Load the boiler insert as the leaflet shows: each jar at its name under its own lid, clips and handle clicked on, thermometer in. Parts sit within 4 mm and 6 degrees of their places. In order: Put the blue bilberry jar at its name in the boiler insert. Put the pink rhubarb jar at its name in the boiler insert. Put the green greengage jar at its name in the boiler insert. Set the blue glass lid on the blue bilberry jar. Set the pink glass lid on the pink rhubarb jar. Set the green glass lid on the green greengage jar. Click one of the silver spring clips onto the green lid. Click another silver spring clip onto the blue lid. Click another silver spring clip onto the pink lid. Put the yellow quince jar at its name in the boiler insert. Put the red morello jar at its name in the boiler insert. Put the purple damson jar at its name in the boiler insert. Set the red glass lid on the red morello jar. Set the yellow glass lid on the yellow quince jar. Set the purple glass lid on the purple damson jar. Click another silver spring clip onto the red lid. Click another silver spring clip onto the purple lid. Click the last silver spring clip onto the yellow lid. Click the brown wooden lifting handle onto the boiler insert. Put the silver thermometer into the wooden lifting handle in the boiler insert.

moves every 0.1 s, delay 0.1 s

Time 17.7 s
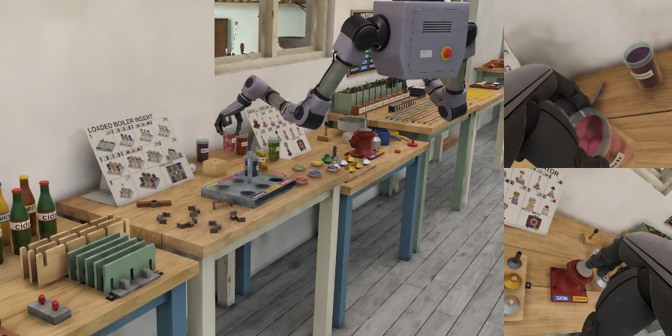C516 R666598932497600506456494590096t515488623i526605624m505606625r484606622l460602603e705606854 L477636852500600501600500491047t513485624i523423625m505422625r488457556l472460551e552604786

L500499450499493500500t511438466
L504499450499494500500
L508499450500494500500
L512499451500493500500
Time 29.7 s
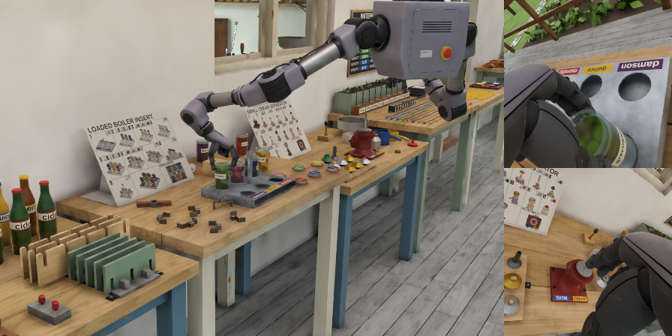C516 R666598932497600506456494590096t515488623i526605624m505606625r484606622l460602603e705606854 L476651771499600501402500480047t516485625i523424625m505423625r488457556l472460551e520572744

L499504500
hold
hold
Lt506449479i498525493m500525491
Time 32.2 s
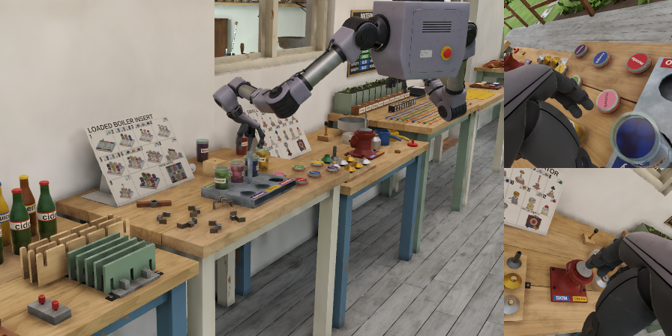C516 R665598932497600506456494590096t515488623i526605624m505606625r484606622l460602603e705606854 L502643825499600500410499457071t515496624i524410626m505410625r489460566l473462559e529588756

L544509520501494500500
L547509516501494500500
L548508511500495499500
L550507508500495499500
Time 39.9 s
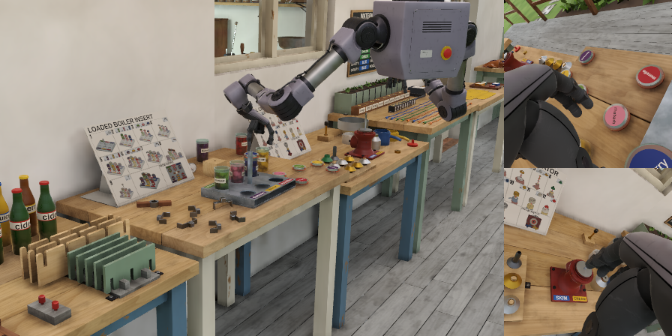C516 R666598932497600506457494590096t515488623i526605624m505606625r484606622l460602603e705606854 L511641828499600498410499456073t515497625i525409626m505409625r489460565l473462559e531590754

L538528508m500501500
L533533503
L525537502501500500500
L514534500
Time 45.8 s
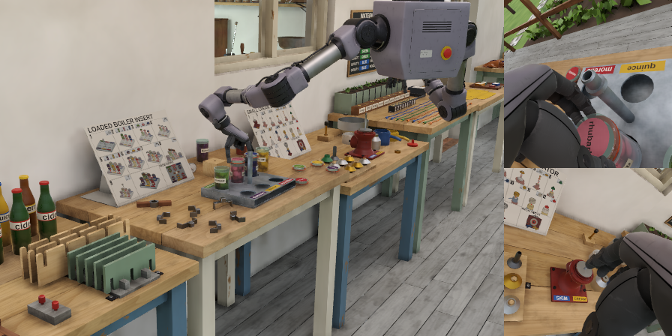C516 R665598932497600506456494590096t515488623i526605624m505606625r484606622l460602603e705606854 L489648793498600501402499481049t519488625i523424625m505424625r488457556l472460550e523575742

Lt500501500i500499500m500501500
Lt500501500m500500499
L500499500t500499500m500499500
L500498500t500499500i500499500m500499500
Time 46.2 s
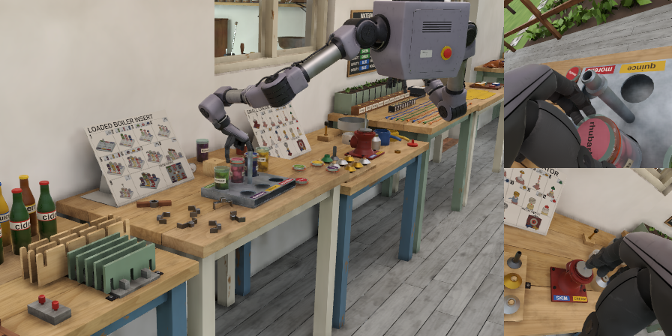C516 R665598932497600506456494590096t515488623i526605624m505606625r484606622l460602603e705606854 L489648793499600501402499481055t519492625i523422625m505423625r488457556l472460550e523575742

L500491500t500502499i500495500m500495500
L501482501t498504499i501491500m500491500r500502505l500501504
L509474510500497500500t497504499i501490500m500489500r500501505l500501505
L519472521500494500500t497504500i501490500m500489500r500501505l500501505
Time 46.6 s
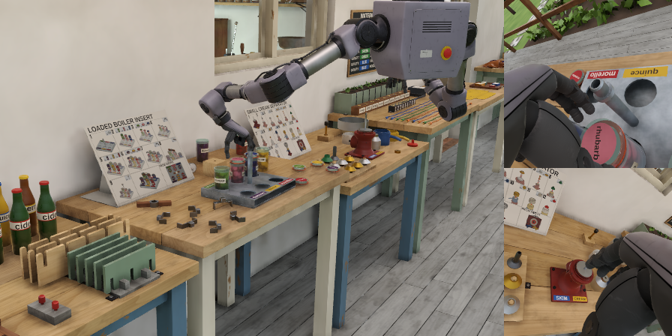C516 R665598932497600506456494590096t515488623i526605624m505606625r484606622l460602603e705606854 L490642793498600501402499480064t518494624i524415625m505416625r488459558l472461553e521571740

L527483530501493500500t498502500i501495500m500494500r500501505l500501504
L533494536501492499500t499500500i500499500m500498500r500501505l500501504
L535503537500493499500m500502500
L534507538500493499500i500502500
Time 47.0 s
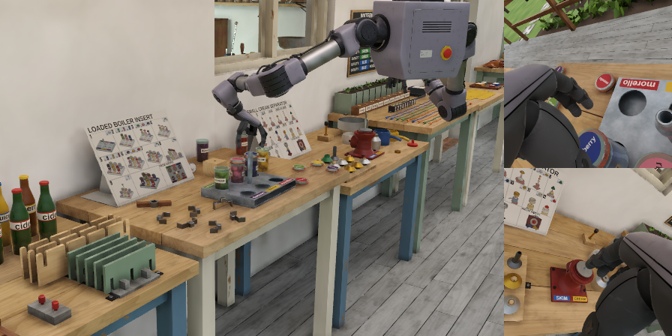C516 R665599932497600506456494590096t515488623i526605624m505606625r484606622l460602603e705606854 L502636807498600501405499470073t515497624i525409625m505408625r489460565l473462558e520566737

L533509537501493499500r500500501
L534511537501493500500
L534512536500492500500
L533512536500492500500
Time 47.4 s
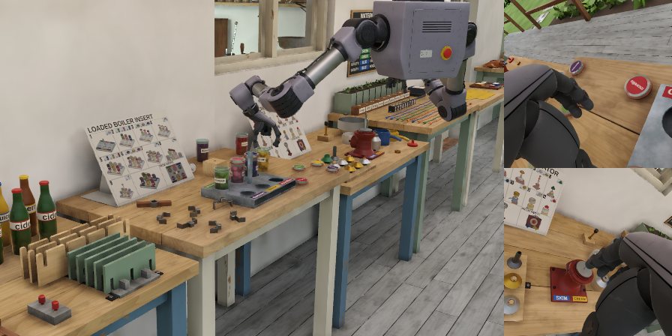C516 R665598932497600506456494590096t515488623i526605624m505606625r484606622l460602603e705606854 L519641825499600500409499458071t515496624i524410625m505410625r489460566l473462559e532589746

L533512537500493500500
L533512536500493500500
L533513536500493500500
L532514535500493500500
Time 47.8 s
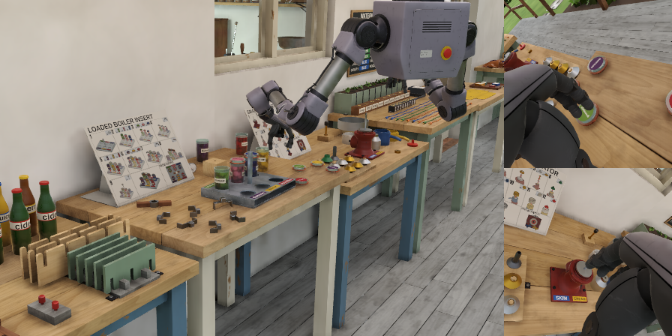C516 R665598932497600506456494590096t515488623i526605624m505606625r484606622l460602603e705606854 L534647841499600500415499448071t515496624i524410625m505410625r489460566l473462559e550605761

L532516534500493500500
L532519534500493500500
L530524533500493500500
L526528529501493500500
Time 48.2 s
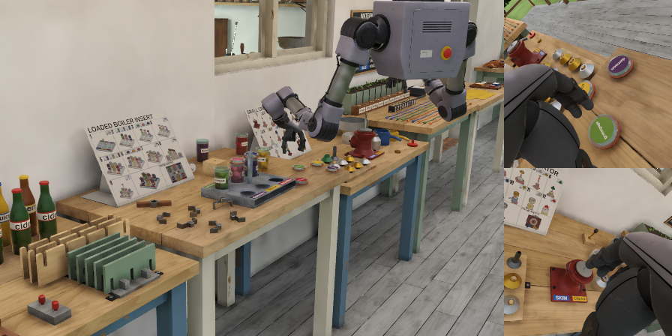C516 R666598932497600506456494590096t515488623i526605624m505606625r484606622l460602603e705606854 L546654854500600500420500440071t515496624i524410625m505410625r489460566l473462559e565611773

L518528519501494500500
L509525510500496500500
L503514504
L501504501
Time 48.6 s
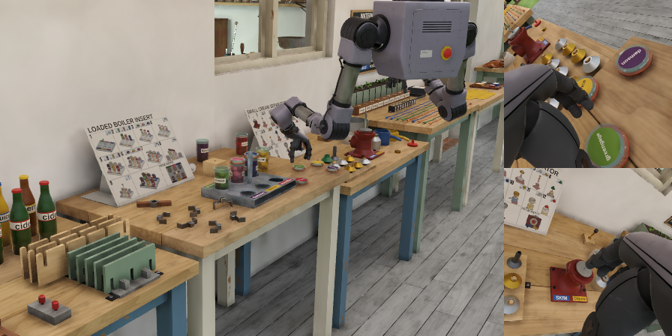C516 R665598932497600506456494590096t515488623i526605624m505606625r484606622l460602603e705606854 L553665862501600499425500434071t515496624i524410625m505410625r489460566l473462559e576613782

hold
hold
L499513499501499501500t500496501i500501500m500502501
L498524499t500493501i500505500m500505501
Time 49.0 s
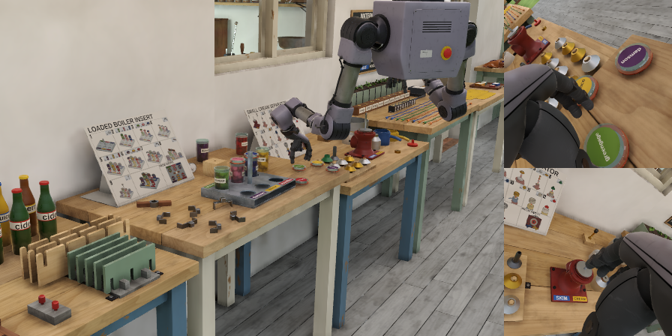C516 R665598932497600506456494590096t515488623i526605624m505606625r484606622l460602603e705606854 L553666862500600500425500434071t515496624i524410625m505410625r489460566l473462559e577613782

L500520498m500505500
L499508500t500496500i500505500m500505500
L500503500t500497500i500505500m500505500
Lt500497500i500505500m500505500
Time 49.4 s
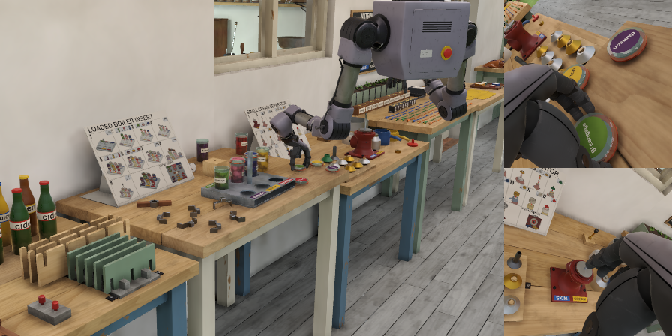C516 R665598932497600506456494590096t515488623i526605624m505606625r484606622l460602603e705606854 L552673861500600500425500434058t515489625i524416625m505416625r489460566l473462559e577613782

L500500500t500497500i500505500m500505500
Lt500501500i500505500m500500499
Lt500490499i500505500m500505499
Lt502464491i499516497m500517495r500500498l500500498
Lt506443477i498527493m500528491r500500497
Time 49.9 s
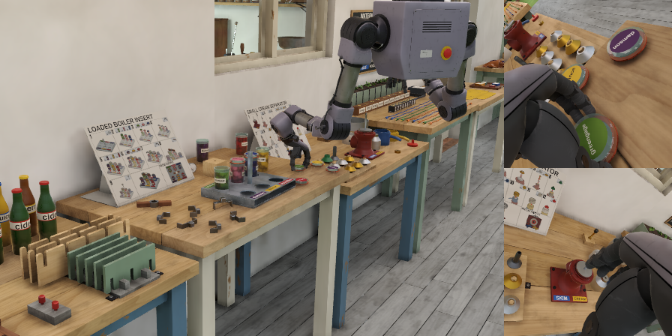C516 R665598932497600506456494590096t515488623i526605624m505606625r484606622l460602603e705606854 L552673861500600501425500434053t515488625i523421626m505420625r489460566l473462559e577613782

Lt508439470i497532490m500532487l500500497
L500501500t509439469i497535489m500535486r500500497
L500500500r500500497l500500498
L500495500t509439468l500500498
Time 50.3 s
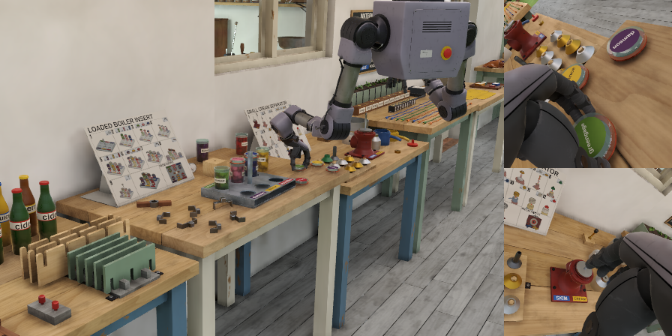C516 R665598932497600506456494590096t515488623i526605624m505606625r484606622l460602603e705606854 L552673862500600501425500434050t514486624i523422625m505420625r489460562l473462556e577613782

L499488499t509438467r500500497l500500498
L490478497
L480471493r500499497l500499498
L475468492
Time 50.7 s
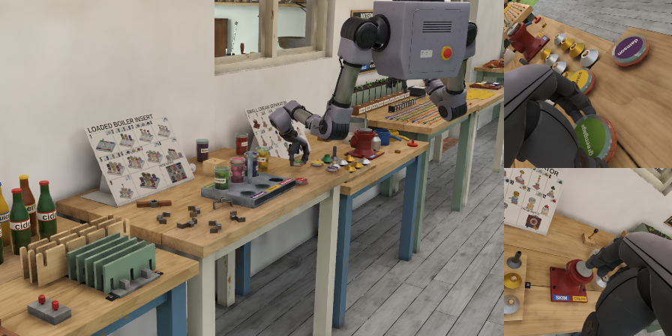C516 R666598932497600506456494590096t515488623i526605624m505606625r484606622l460602603e705606854 L549666860499600501425500434050t512487625i523423625m505421625r489460559l473462554e575613781

L477470492t512437466r500499498l500499498
L482476493
L486482495
L493490498r500499499l500499499
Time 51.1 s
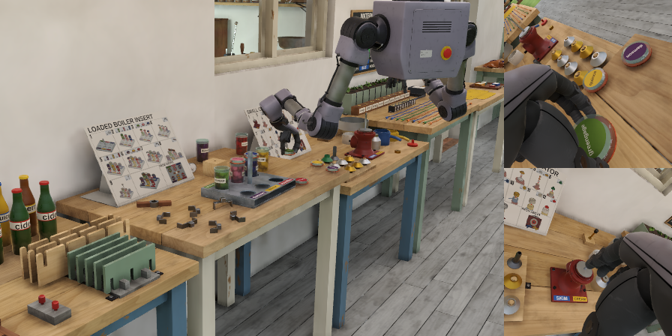C516 R665598932497600506456494590096t515488623i526605624m505606625r484606622l460602603e705606854 L540654857499600501425500434050t513487625i523423625m505421625r488458557l472461552e563611776

L497497499
hold
hold
hold
B495504500
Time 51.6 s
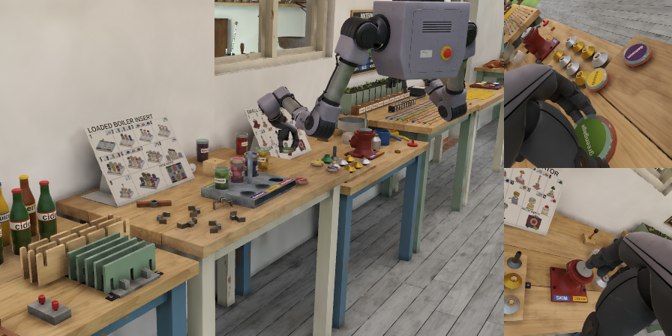C516 R665598932497600506456494590096t515488623i526605624m505606625r484606622l460602603e705606854 L539653857500600501425500434050t513487625i523423625m505421625r488457556l472460551e562610776

Lt512436466 B485510500
B474518501
B465524501
B458529501
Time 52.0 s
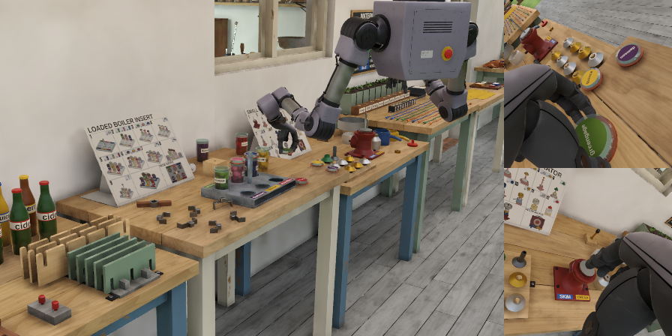C516 R664598925497600506456494590096t515488623i526605624m505606625r484606622l460602603e704606847 L538653850500600501425500434050t515487625i523423625m505422625r488457556l472460551e561610768

B453532501
L500500499 B449535501
B448536501
B450535501
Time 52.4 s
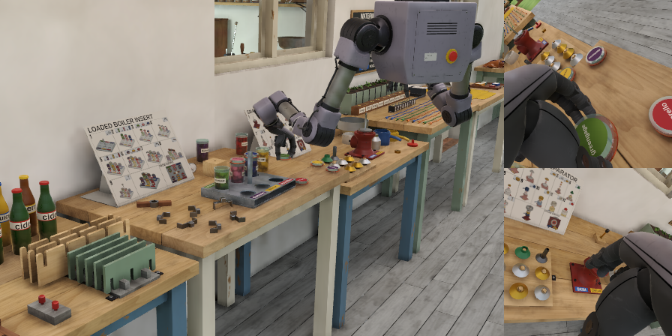C516 R660598901497600506456494590096t515488623i526605624m505606625r484606622l460602603e700606823 L534653825500600500425500433050t516487625i523423625m505422625r488457556l472460551e557610744

B453532501
B459528501
B466524501
B475517500
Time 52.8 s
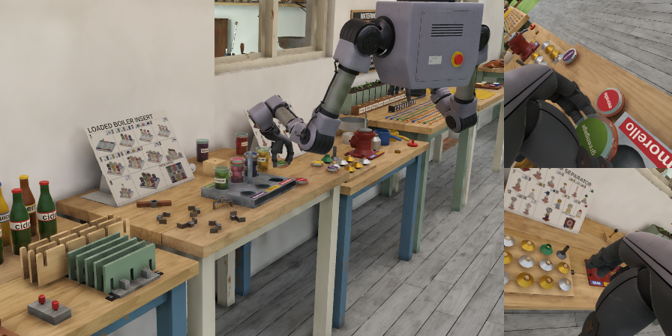C516 R656599875497600506456494589096t515488623i526605624m505606625r484606622l460602603e696606798 L530653799500600500426500433050t516487625i523423625m505422625r488457556l472460551e554610719

B485510500
hold
hold
hold
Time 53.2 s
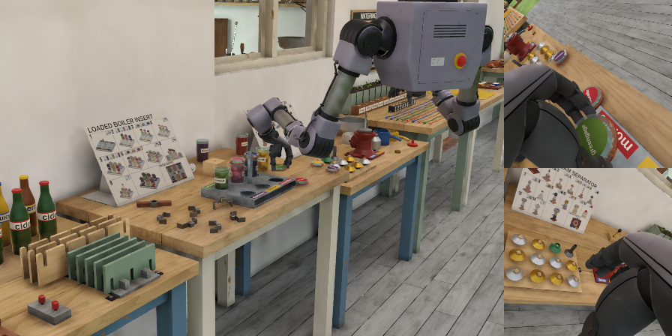C516 R654599866497600506456494589096t515488623i526605624m505606625r484606622l460602603e694606789 L528653790500600501426500433050t516487625i523423625m505422625r488457556l472460551e552610710

hold
hold
hold
L491489485m500532487
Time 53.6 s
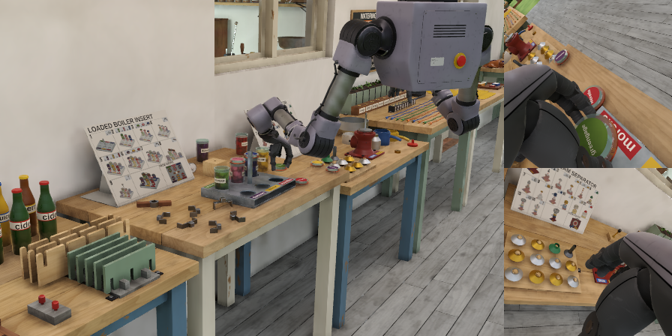C516 R655598867497600506456494589096t515488623i526605624m505606625r484606622l460602603e695606790 L529653791500600501426500433050t516487625i523423625m505422625r488457556l472460551e552610710

L481479469
L474481460
L473488459
L469491461
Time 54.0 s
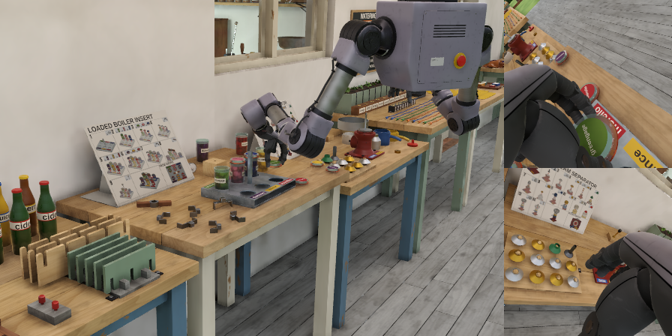C516 R654598867497600506456494589096t515488623i526605624m505606625r484606622l460602603e695606790 L522647780499600501426500433050t516487625i523423625m505422625r488457556l472460551e542606697

L464492465
L457492477
L452492488500501500500
L450492501
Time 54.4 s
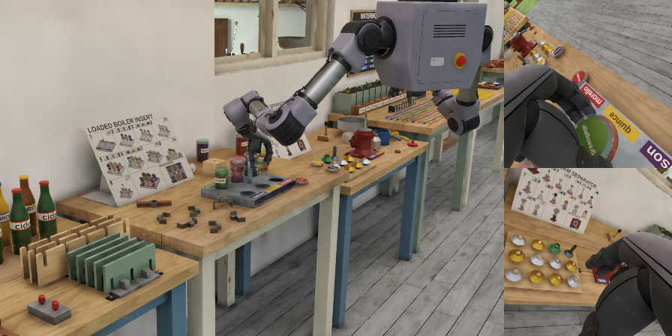C516 R655599867497600506456494589096t515488623i526605624m505606625r484606622l460602603e695606790 L506643765499600500426500433050t516487625i523423625m505422625r488457556l472460551e525591681

L452494510
L453497514
L457500514499500500500
L469506511
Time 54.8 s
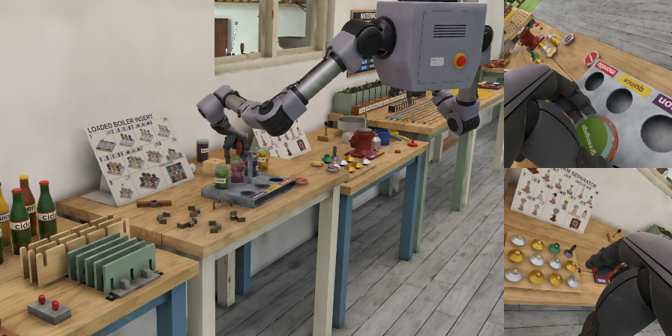C516 R655598867497600506456493589096t515488623i526605624m505606625r484606622l460602603e695606790 L485641768500600501425501434050t516487625i523423625m505422625r488457556l472460551e518588695

L483510508
L493509503
hold
hold
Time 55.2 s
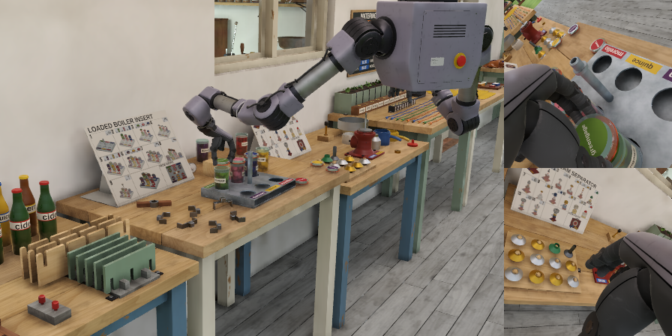C516 R655598867497600506456494589096t515488623i526605624m505606625r484606622l460602603e694606790 L475644771500600500425500434050t516487625i523423625m505422625r488457556l472460551e517587708

hold
hold
hold
L501505501500500501500
L501509502
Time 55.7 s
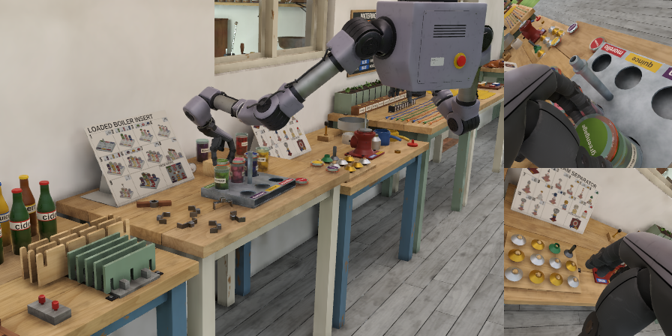C516 R655598867497600506456494589096t515488623i526605624m505606625r484606622l460602603e695606790 L475644771500600500425500434050t516487625i523423625m505422625r488457556l472460551e518587708

L501510502
L500508501t508436466
L500505500
L501502500
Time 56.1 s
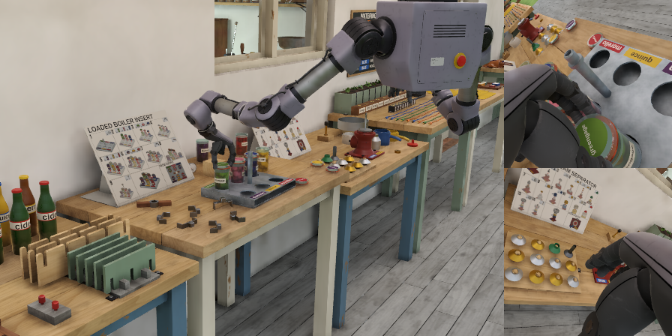C516 R655598867497600506456494589096t515488623i526605624m505606625r484606622l460602603e695606790 L476648772499600500425499434050t516487625i523423625m505422625r488457556l472460551e518588710

hold
hold
Lt506447479i498525493m500525492
L500500499t502480497i499509499m500509498
